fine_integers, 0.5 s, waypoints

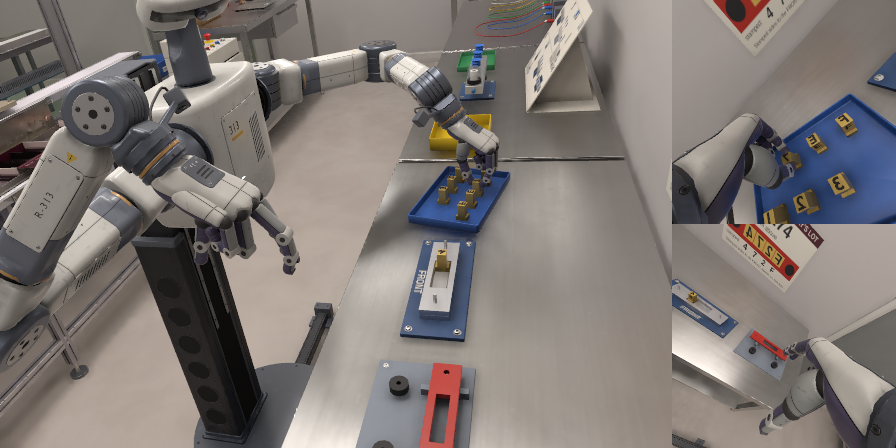R 335 -453 257, 0 0 -100, 100 0 0, 96, tips 15 -12 123, 24 105 124, 6 106 125, -10 40 66, -21 39 60. L 567 162 40, 0 0 -100, -97 25 0, 4, tips 15 -31 124, 16 -57 125, 6 -43 70, -10 -40 62, -20 -39 56. Base. Camera 639 -942 612, -30 81 -51, 95 27 -14
33486,-45349,25682,-22210,-22216,-1,9600,1507,-1230,12299,2394,10535,12436,607,10631,12534,-1014,4022,6640,-2118,3875,5961,56673,16228,4021,-19282,24795,11,401,1497,-3144,12414,1596,-5743,12500,645,-4347,7047,-959,-4014,6218,-2042,-3884,5627,0,0,0

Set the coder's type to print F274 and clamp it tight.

33501,-45351,25677,-22209,-22215,0,9600,1492,-1200,12307,2401,10540,12434,595,10631,12533,-1018,4029,6609,-2088,3875,5961,56634,16150,6183,-19281,24795,11,0,1595,-4322,12101,1771,-4668,12128,656,-4359,6472,-947,-4098,5757,-2076,-3992,5216,0,13,-1
